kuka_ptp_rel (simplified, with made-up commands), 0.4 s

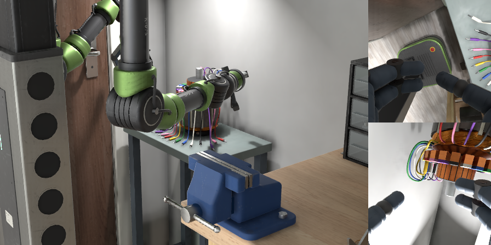R joints -21 -10 99 -69 2 -43, 537 56 194, 46 85 -24, -87 39 -29, 62, tips 0 -41 140, 12 39 141, -12 39 142. L joints 16 -15 140 21 -103 145, 335 272 209, -18 8 -98, 86 -47 -19, 13, tips 0 16 130, 12 -14 131, -12 -14 131. Torso joints 665. Base. Camera -619 -1353 672, 55 77 -32, 81 -59 -1

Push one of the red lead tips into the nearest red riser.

R: PTP_REL {A1 -4.27, A2 -1.32, A3 2.65, A4 2.90, A5 -9.83, A6 -14.33}
R: GRIP(28.8)
R: SET_thumb({thumb_x 0.0, thumb_y 14.3, thumb_z -3.7})
R: SET_index({index_x 0.0, index_y -14.8, index_z -4.1})
R: SET_middle({middle_x 0.0, middle_y -13.8, middle_z -4.8})
L: GRIP(13.4)
